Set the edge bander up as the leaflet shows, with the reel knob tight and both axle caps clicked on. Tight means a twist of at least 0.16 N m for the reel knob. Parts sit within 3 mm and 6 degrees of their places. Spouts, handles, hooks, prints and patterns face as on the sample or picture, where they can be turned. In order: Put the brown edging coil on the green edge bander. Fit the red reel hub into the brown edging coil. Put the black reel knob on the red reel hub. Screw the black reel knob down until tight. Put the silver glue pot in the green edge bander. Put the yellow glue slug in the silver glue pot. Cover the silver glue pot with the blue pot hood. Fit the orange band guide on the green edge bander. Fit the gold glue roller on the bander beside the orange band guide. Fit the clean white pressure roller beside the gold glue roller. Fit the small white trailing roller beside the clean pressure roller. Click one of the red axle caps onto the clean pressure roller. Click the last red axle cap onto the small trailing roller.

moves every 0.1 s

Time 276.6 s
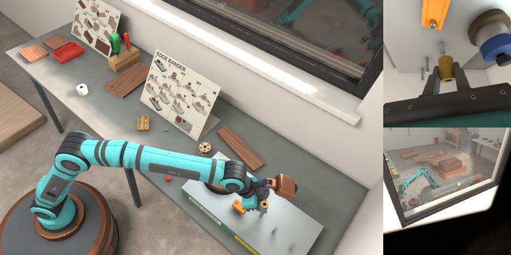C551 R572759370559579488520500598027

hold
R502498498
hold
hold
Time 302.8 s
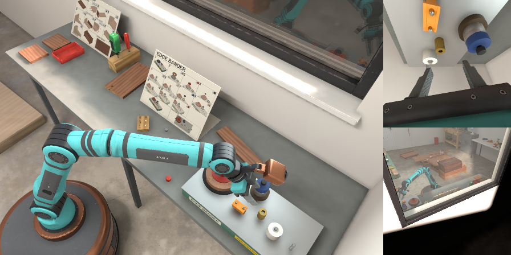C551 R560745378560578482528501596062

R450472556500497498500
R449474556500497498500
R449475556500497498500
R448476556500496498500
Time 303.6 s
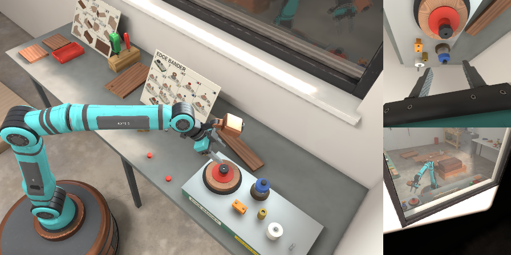C551 R532731411565575485522500598062

R445482555500496498500
R445483555500496498500
R444484555500495498500
R444485555500494498500
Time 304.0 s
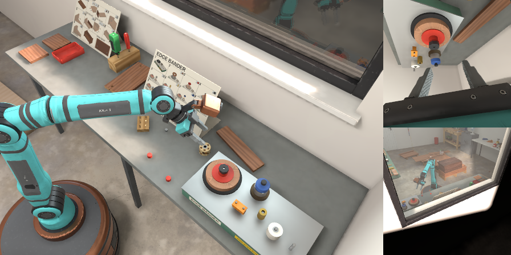C551 R513725431567573488517500599062

R444486555500494498500
R444487556500494498500
R444489556500494498500
R444490557500493498500
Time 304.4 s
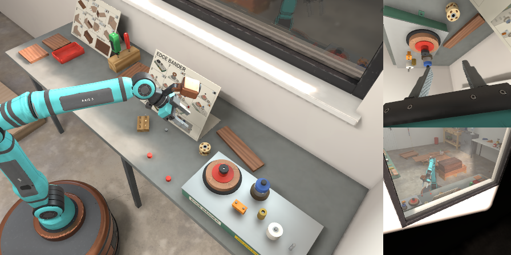C551 R496722448570571492511501599062

R444490557500493498500
R444491558500492498500
R445492558501492498500
R445494558501491498500
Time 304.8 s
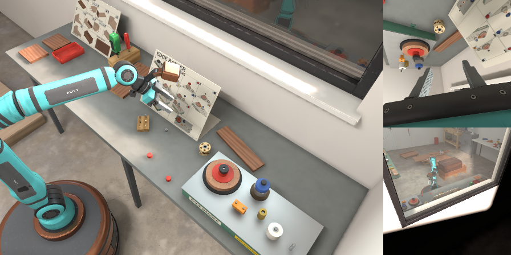C551 R480719467572569497503501600062

R446495559501491498500
R446496560501490499500
R447497561500490499500
R449498562501489499500
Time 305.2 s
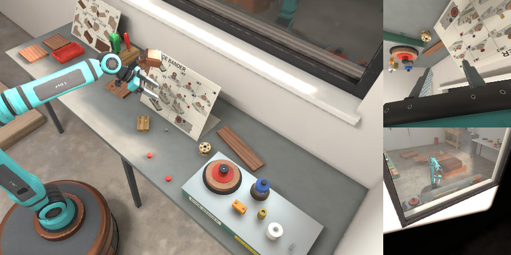C551 R463718485573568504493501600062

R450499563500489499500
R451501564501489499500
R453502566501489499500
R456504568501489500500
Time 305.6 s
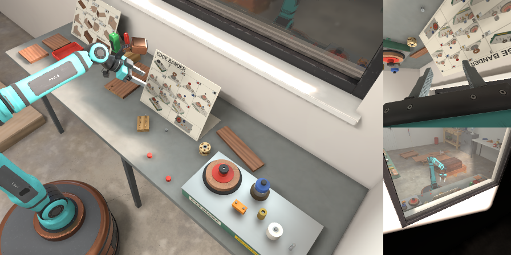C551 R448718505574567513482501598062

R458506569501489500500
R462508571501490500500
R465510572501491500500
R472513574501492499500
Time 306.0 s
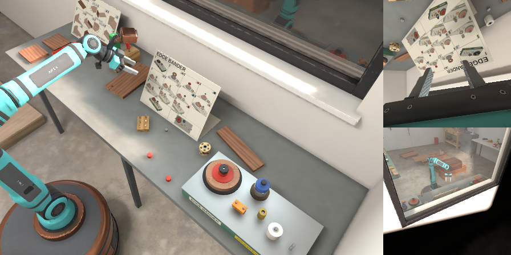C551 R437720527572566521472501596062

R478516575501492500500
R486519576500493499500
R494522576
R504525574
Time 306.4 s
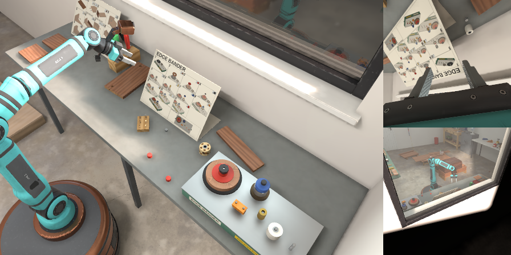C551 R431725547571566525466501594062

R512528571
R521531566501500500500
R529533561501501500500
R536536556501503499500
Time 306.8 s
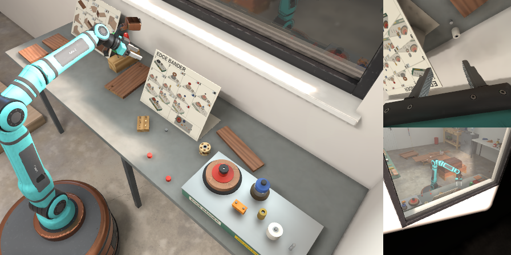C551 R435734569571565526465501594062

R542539551501504499500
R545543545501505499500
R547546539501505499500
R548548533501505499500
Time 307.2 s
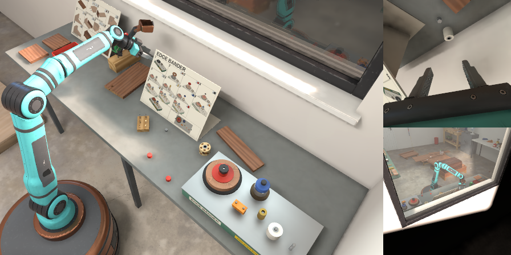C551 R450749587572565523470500595062

R546551527500505499500
R541550520500505499500
R534547514500504499500
R526539509501504499500
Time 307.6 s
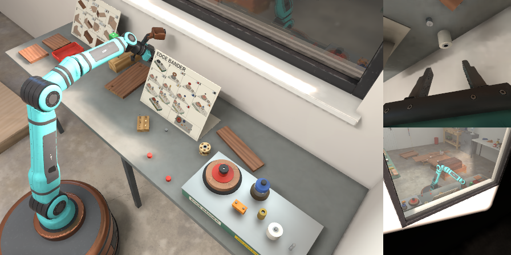C551 R464765595574564519475501597062

R519531505
R511520502
hold
hold
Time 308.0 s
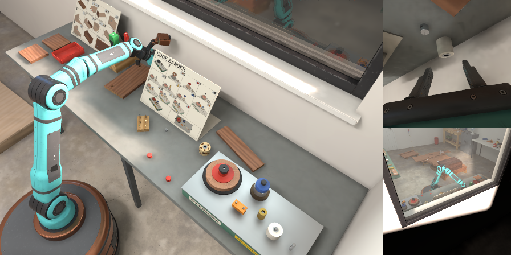C551 R469773596575564518477500597062

R500500499
hold
hold
hold
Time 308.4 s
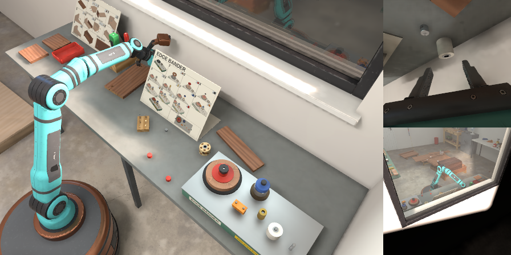C551 R469773596575564518477500597062

hold
hold
R501499498
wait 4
R504505501
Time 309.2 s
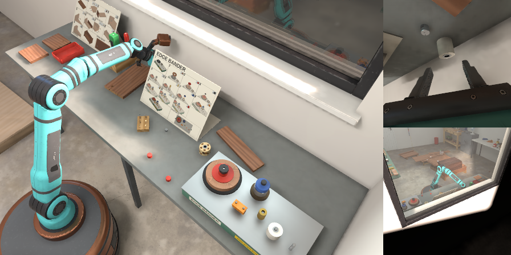C551 R469773596575564518477500597062

R508513503
R512521504
R513525504
R511522502
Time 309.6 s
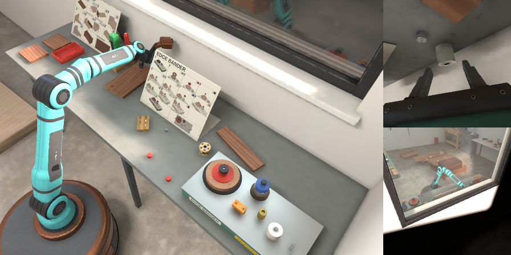C551 R473780597575564518477500597062

R508518501
R505511500
hold
hold
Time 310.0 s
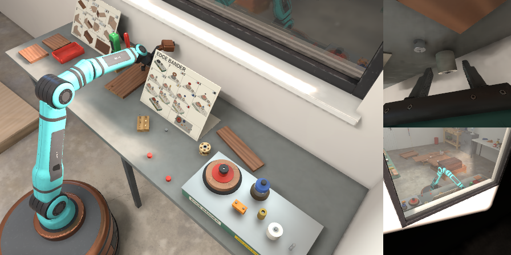C551 R474784598575564518477500597062

R500499499500500500460
R500499499500500500460
R500499499500500500460
R500498499500500500461
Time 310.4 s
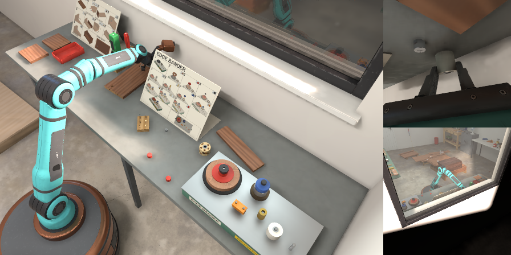C551 R474784598575564517477500597037

hold
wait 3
R495488498
R489477497500499500500
R473466493500497500500
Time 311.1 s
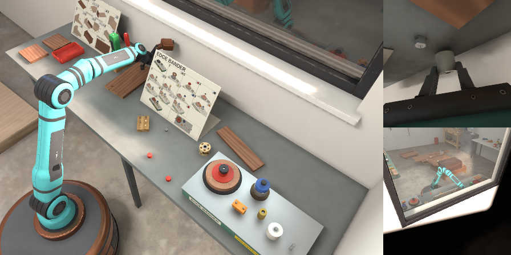C551 R473780598575564518477500597037

R458461488500494500500
R446458482500493500500
R441455478501492499500
R442455473500493500500
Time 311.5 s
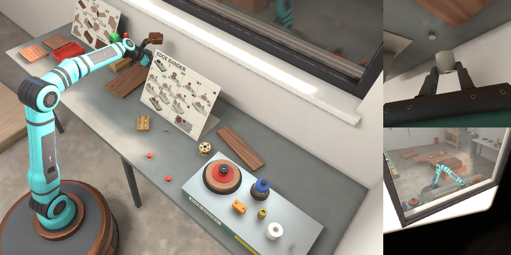C551 R457768593574563523470500595037

R445454468500493500500
R450453462500493500500
R456452457500494500500
R463451451500495500500
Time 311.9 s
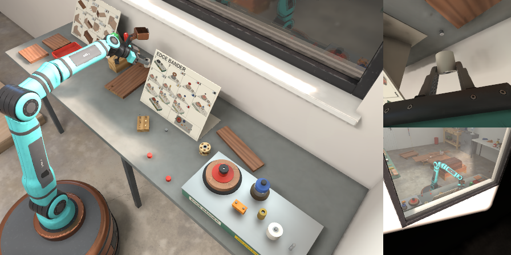C551 R441754582572563529463501593037

R471451446
R482453440500498500500
R491456436
R501459433501501500500
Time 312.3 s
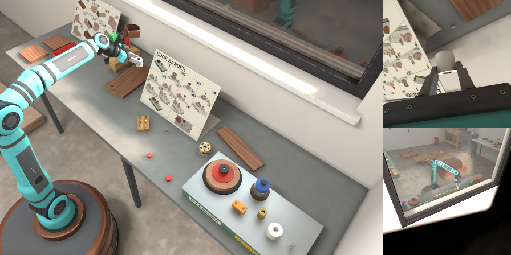C551 R435740564571563530461501592037

R509462431501503500500
R518467430500504499500
R524470430500505499500
R530474430500506499500
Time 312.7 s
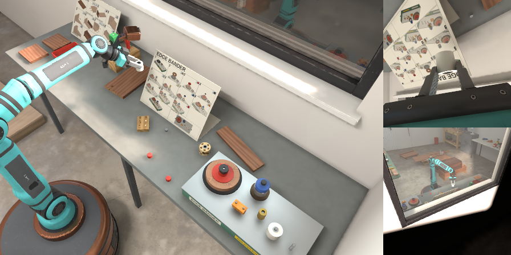C551 R440730542573563528464500593037

R534477431500507499500
R537480432500508499500
R540482433500508499500
R543484433500508499500
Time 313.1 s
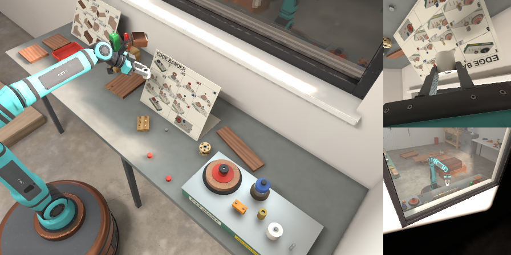C551 R452724521575562523471500596037

R544486434500508499500
R546489434500509499500
R547491435499509499500
R549492436499509499500
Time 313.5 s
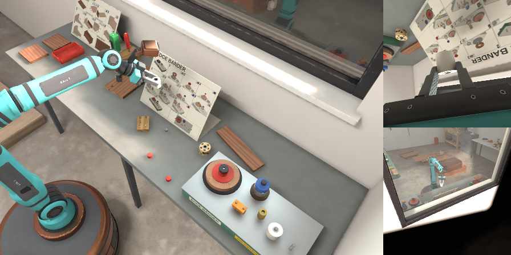C551 R464721504577562517479500598037

R550493437499508499500
R550495437500508499500
R550497437500508499500
R551498438500507500500
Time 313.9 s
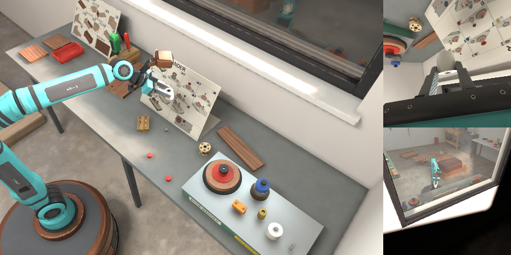C551 R481719482578562510488500599037

R552499439500507500500
R552500439500507500500
R552501439500507499500
R552502440499506499500
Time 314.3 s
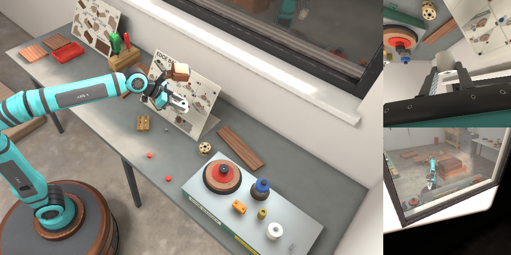C551 R497720463578562505495499600037

R552503440499506499500
R552504440499505500500
R552504440500505500500
R552505440500504500500
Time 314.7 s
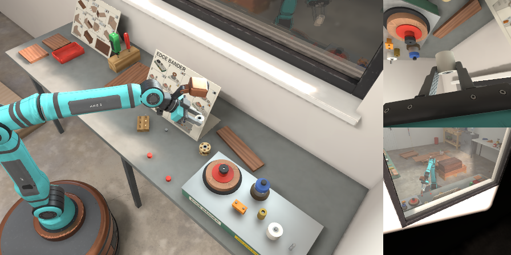C551 R511721447578562501499500600037

R551506441500504499500
R551507441500504499500
R551508441499504500500
R551508441499504500500
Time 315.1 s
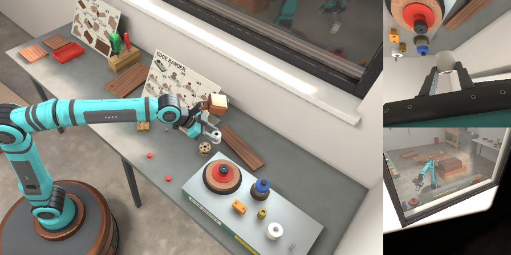C551 R527724428578562498503500600037

R550509441
R549510441500503500500
R549510440
R549511440500503500500
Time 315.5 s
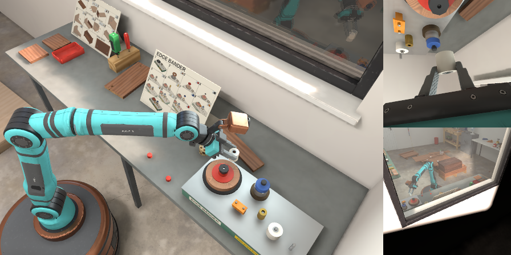C551 R545727407578563495506500600037

R549512440
R548513440500503499500
R547514440
R546515440500502500500
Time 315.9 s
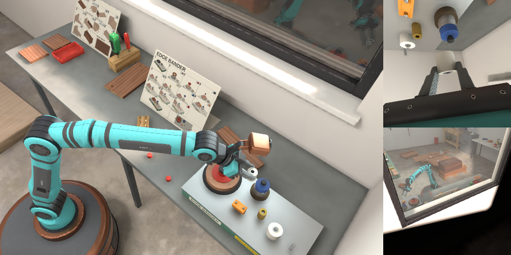C551 R559731391578563493509500600037

R546515440499502500500
R545516440499502500500
R544517439500503500500
R543519438
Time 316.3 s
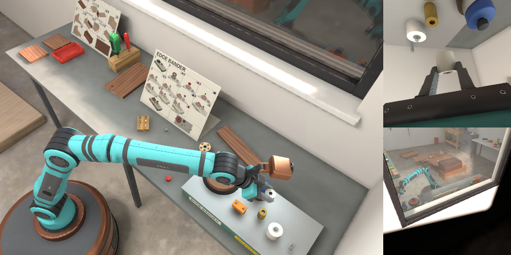C551 R575738370577563491511500599037

R542520438500503499500
R540521438
R538522440500502499500
R533521444500502500500
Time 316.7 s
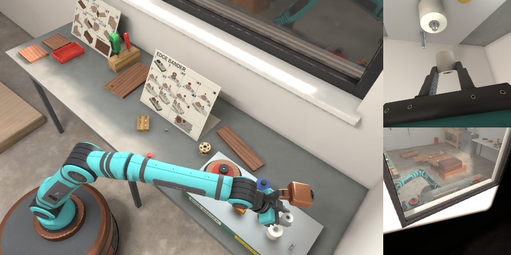C551 R588745351577563490513500599037

R527520451500502500500
R520517461
R513514471499502499500
R507509482
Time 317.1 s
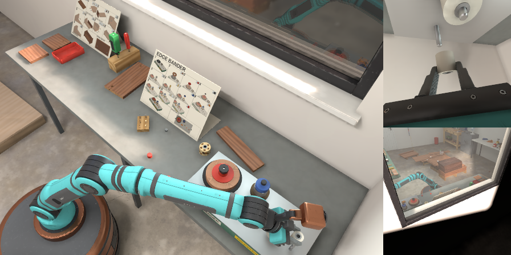C551 R594751338577563488515500599037

hold
hold
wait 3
R498498500
R497498501
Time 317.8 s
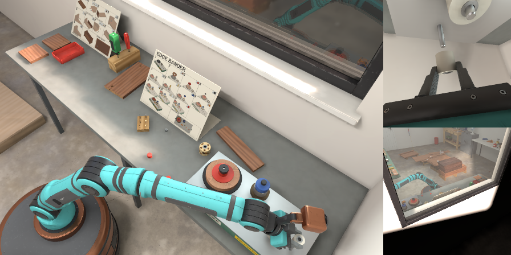C551 R595752337577563487516501599037

hold
hold
hold
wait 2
R498500499501500500500
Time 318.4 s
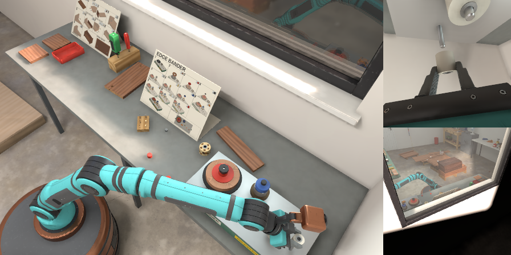C551 R595752337577563487516501599037

R498502499
R498505499
R499506499
R499506500
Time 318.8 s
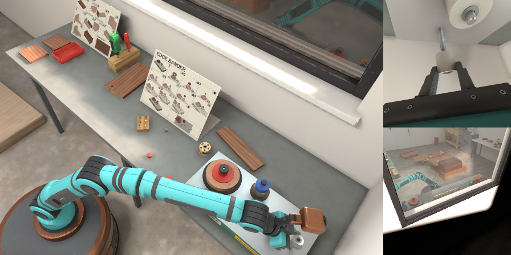C551 R595754337577563488516500599037

R499506500
R498506500
R498506500
R498505500
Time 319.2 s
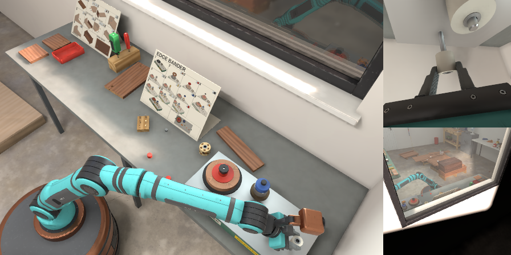C551 R595756337577563488516500599037

R498506500
R499506500
R499506500
R499506500
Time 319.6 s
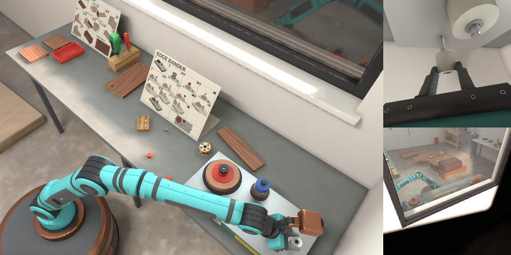C551 R595759337577563488516500599037

R498506500
R498506500
R498506500
R498506500
